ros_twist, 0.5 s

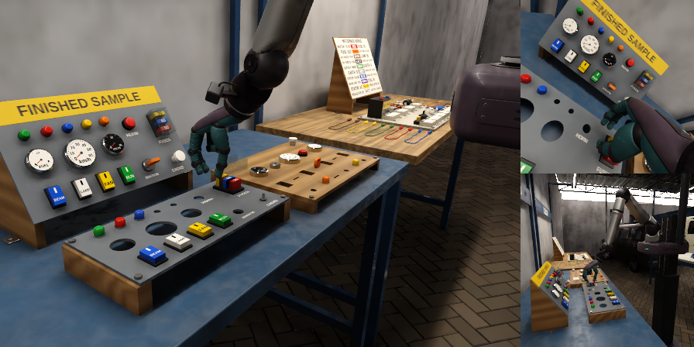R 570 110 73, 0 0 -100, 100 0 0, 25, tips 15 27 124, 24 67 126, 6 67 126, -10 40 66, -21 39 60. Base. Camera 58 682 335, 53 -78 -33, -82 -57 4

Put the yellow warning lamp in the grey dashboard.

twist: {linear: {x: -0.069, y: -0.232, z: 0.000}, angular: {x: 0.00, y: 0.00, z: 0.00}}
gripper: {position: 0.025}
thumb: {thumb_x: 0.000, thumb_y: 0.000, thumb_z: 0.000}
index: {index_x: 0.000, index_y: 0.000, index_z: 0.000}
middle: {middle_x: 0.000, middle_y: 0.000, middle_z: 0.000}
ring: {ring_x: 0.000, ring_y: 0.000, ring_z: 0.000}
little: {little_x: 0.000, little_y: 0.000, little_z: 0.000}
cmd_vel: {linear: {x: 0.000, y: 0.000}, angular: {z: 0.000}}
